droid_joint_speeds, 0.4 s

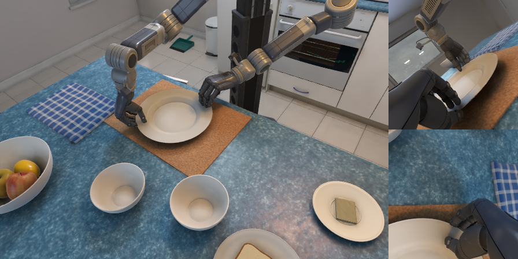R joints 90 58 -59 59 40 -91 53, 310 -655 940, 3 47 -88, -8 -88 -47, 4, tips 15 37 123, 22 57 125, 3 54 125, -13 56 122, -28 57 109. L joints -35 63 -101 48 102 10 -25, 301 -419 940, 5 -58 -81, -7 81 -59, 6, tips 15 -32 125, 21 -53 124, 4 -54 124, -12 -50 121, -27 -53 109. Torso joints 679. Camera 960 -647 1517, -67 18 -72, 34 94 -8

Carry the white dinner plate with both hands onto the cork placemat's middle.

[-0.02, -0.02, 0.00, -0.06, -0.01, 0.05, -0.02, 1.00, 0.000, 0.000, 0.000, -0.002, -0.001, -0.003, 0.002, -0.003, -0.002, 0.000, 0.000, 0.000, 0.000, 0.000, 0.000, -0.05, -0.03, -0.01, -0.10, -0.31, 0.02, 0.32, 1.00, 0.000, 0.000, 0.000, 0.000, 0.000, 0.000, 0.000, 0.000, 0.000, 0.000, 0.000, 0.000, 0.000, 0.000, 0.000, 0.000]
